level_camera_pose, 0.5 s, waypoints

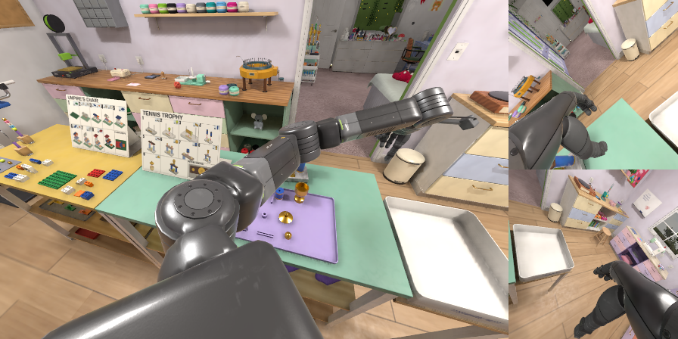R 503 232 -87, 0 100 0, 91 0 41, 96, tips 15 -12 123, 21 106 124, 4 106 125, -13 107 122, -28 104 102. L 458 376 498, -1 100 2, -38 1 -93, 60, tips 15 -9 124, 24 -84 125, 7 -84 126, -10 -40 66, -21 -39 60. Base. Head 66 42. Camera 612, -1 68 73, 100 2 0
R626558228500600500591500541096t500500500i500500500m500500500r500500500l500500500 L614594375499600502462501407060t500500500i500500500m500500500r500500500l500500500 B500500500 E500500

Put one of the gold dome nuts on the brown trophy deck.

L602598375499600502464501407049t500494500i500507500m500507500r500500499
